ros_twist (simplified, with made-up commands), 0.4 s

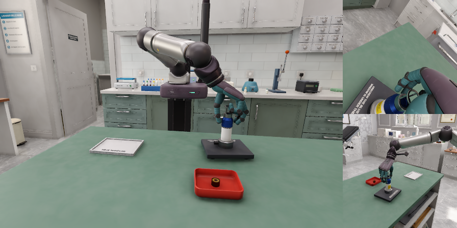R 607 211 958, 1 -1 -100, -13 99 -1, 44, tips 15 17 124, 24 76 125, 6 77 125, -10 41 66, -22 39 59. Camera 1222 88 1131, -96 -11 -25, -11 99 1

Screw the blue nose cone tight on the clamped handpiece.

twist: {linear: {x: 0.000, y: 0.003, z: -0.001}, angular: {x: 0.01, y: 0.01, z: 0.77}}
gripper: {position: 0.044}
thumb: {thumb_x: 0.000, thumb_y: 0.000, thumb_z: 0.000}
index: {index_x: 0.000, index_y: 0.000, index_z: 0.000}
middle: {middle_x: 0.000, middle_y: 0.000, middle_z: 0.000}
ring: {ring_x: 0.000, ring_y: 0.000, ring_z: 0.000}
little: {little_x: 0.000, little_y: 0.000, little_z: 0.000}
